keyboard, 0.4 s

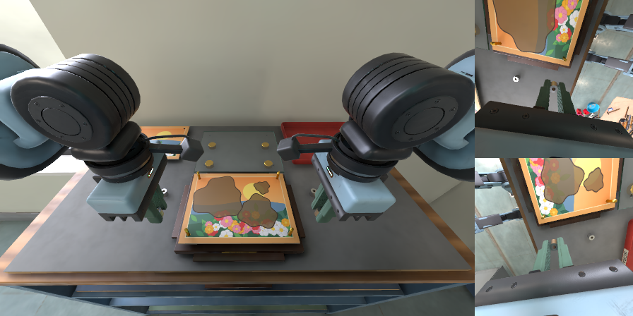R 152 282 156, 1 100 0, -1 0 100, 15. L -145 283 155, -1 100 0, -1 0 -100, 15. Base. Head 0 44. Camera 397, 0 69 72, 100 0 0

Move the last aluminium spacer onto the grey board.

R> d41 f62 w12 x5 L> a41 f60 w11 x5
